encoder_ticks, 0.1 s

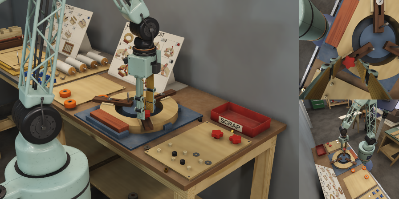R joints 101 9 140 0 32 60, -53 -421 89, 0 0 -100, 32 -95 0, 58. Torso joints 10. Camera -1154 538 827, 67 -60 -43, -67 -74 -1
3198,2148,3636,2044,2407,2736,58,10

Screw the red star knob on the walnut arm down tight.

3197,2148,3636,2045,2406,2514,58,10
